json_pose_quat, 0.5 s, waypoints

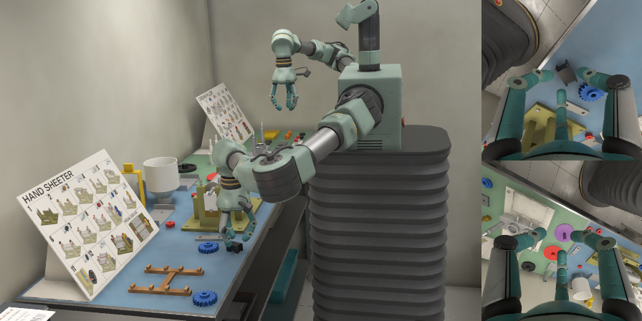R 345 -357 270, -1 0 -100, 7 100 0, 40, tips 0 -36 147, 21 12 147, -21 13 146. L 374 319 38, 0 0 -100, 32 95 0, 40, tips 0 36 146, 21 -12 146, -21 -12 147. Base. Camera -42 1666 669, 26 -92 -28, -96 -26 -7
{"right": {"position": [0.345, -0.357, 0.270], "rotation": [0.003, -0.035, -0.999, -0.001], "gripper": 0.040, "thumb": [0.000, -0.036, 0.147], "index": [0.021, 0.012, 0.147], "middle": [-0.021, 0.013, 0.146]}, "left": {"position": [0.374, 0.319, 0.038], "rotation": [0.001, 0.161, 0.987, 0.001], "gripper": 0.040, "thumb": [0.000, 0.036, 0.146], "index": [0.021, -0.012, 0.146], "middle": [-0.021, -0.012, 0.147]}, "base": [0.000, 0.000, 0.000]}

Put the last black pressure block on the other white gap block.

{"right": {"middle": [-0.021, 0.012, 0.146]}, "left": {"position": [0.375, 0.319, 0.022], "rotation": [0.000, 0.161, 0.987, 0.003], "thumb": [0.000, 0.036, 0.147], "index": [0.021, -0.012, 0.147], "middle": [-0.020, -0.012, 0.147]}}
